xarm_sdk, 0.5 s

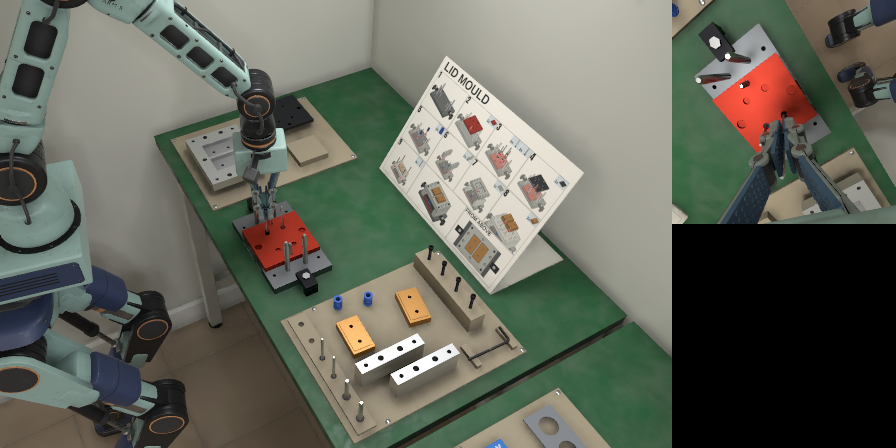R 445 -33 94, 0 0 -100, -99 16 0, 3. Base. Camera 267 -964 1059, 23 64 -73, 95 -32 1
arm.set_servo_cartesian([445.3, -32.6, 93.9, 179.9, -0.1, -99.4])
arm.set_gripper_position(21)
base.move(0.0, 0.0, 0.0)

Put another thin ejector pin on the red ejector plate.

arm.set_servo_cartesian([444.7, -32.7, 84.8, 179.9, 0.0, -99.4])
arm.set_gripper_position(0)
